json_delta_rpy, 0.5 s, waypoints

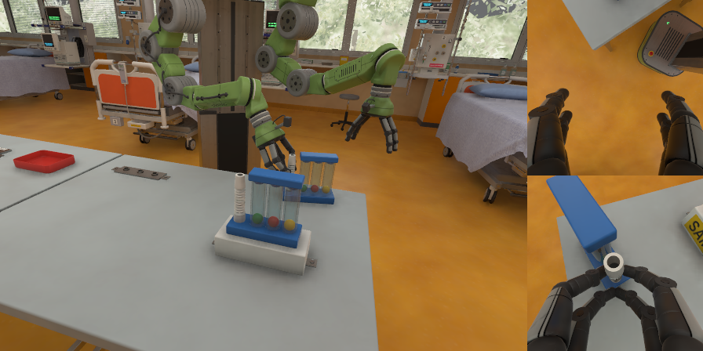R 424 46 82, 45 36 -82, 62 -78 0, 15, tips 19 -15 145, 18 16 145, -18 5 146, -18 -5 146. L 382 362 137, 1 -1 -100, -91 -40 -1, 126, tips 18 74 147, 18 -74 147, -18 -74 147, -18 74 147. Base. Camera 1130 -274 415, -86 31 -41, 32 95 5

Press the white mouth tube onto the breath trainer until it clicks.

{"right": {"position": {"x": -0.6, "y": -0.3, "z": -12.8}, "grip": 0.00, "thumb": {"thumb_x": 0.0, "thumb_y": 24.9, "thumb_z": -13.0}, "index": {"index_x": 0.0, "index_y": -35.6, "index_z": -20.7}, "middle": {"middle_x": 0.0, "middle_y": -36.3, "middle_z": -26.6}, "ring": {"ring_x": 0.0, "ring_y": 36.5, "ring_z": -26.7}}, "left": {"position": {"x": -0.2, "y": -0.1, "z": 0.1}}, "base": {"forward": -0.1, "left": -0.1, "turn_left": 0.0}}
